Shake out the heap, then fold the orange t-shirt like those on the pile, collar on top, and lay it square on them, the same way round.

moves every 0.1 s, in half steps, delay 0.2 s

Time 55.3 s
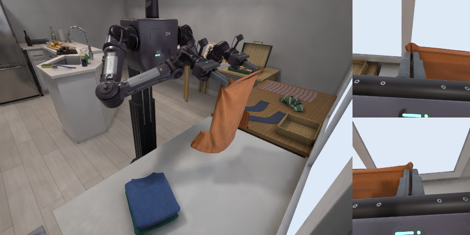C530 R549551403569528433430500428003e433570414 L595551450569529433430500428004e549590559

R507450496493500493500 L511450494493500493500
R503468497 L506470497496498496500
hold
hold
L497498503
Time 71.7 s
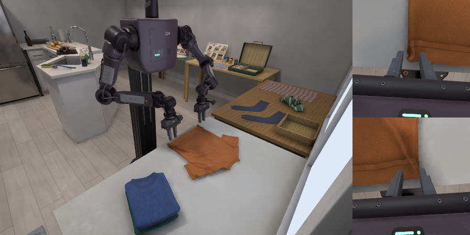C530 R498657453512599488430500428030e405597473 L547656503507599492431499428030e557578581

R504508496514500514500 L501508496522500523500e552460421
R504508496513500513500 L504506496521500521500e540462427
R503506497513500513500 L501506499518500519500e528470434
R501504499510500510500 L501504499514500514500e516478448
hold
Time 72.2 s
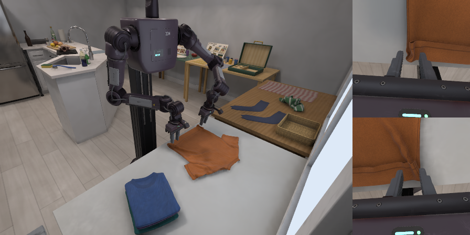C530 R501660452497600502430500428030e417601477 L548660501484598515431499428030e569571559

R497500500
hold
L497498500500500500500
hold
hold
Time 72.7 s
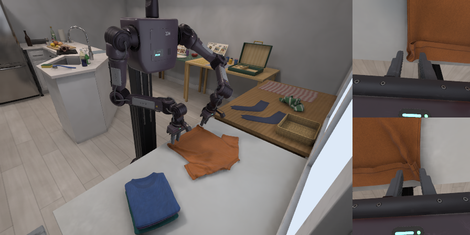C530 R501661451493600507430500428030e421601477 L548660501477595521431499428030e571568553

hold
hold
L496498501
R496498501
L497498500
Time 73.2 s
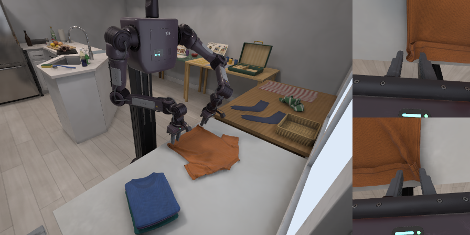C530 R501661451493600507430500428030e421601477 L548660500477595521431499428030e571568553

hold
hold
R496508501501500501500 L496508501e503498492
R494516503503500503500 L496518504e503496489
R494520503504500504500 L496524504e502496487
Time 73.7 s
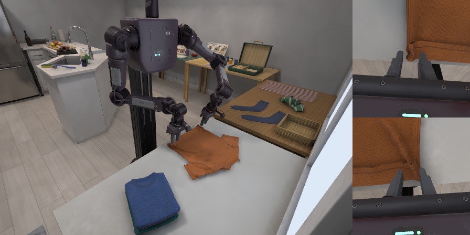C530 R501661451493599507430500428030e421601477 L548660500477595521431499428030e571568553

R494522503504500504500 L496526504e503494486
R491522503504500504500 L497524503e503496486
R493518504506500503500 L497520503e500500489
R496510501 L496510501
hold
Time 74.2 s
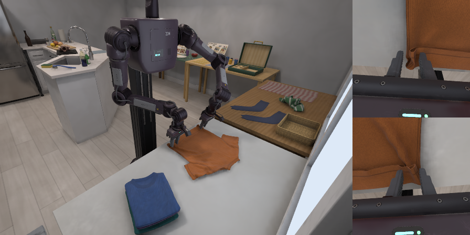C530 R500667452489599511430500428030e423601479 L548667501477595521431499428030e572567550

hold
hold
R499500501500500500490 L499500501500500500470
R499500501500500500490
R497498500500500500490
R497498500
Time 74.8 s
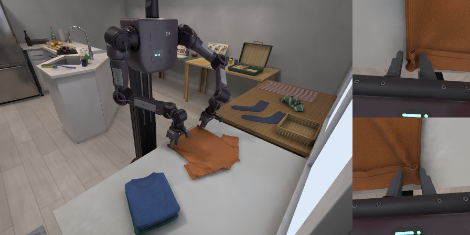C530 R499668452488599512430500428030e424601480 L547668501477595521431499428030e572567550

hold
R499500501500500500490
R499498501500500500490
R497498500500500500494
R497498500500500500495
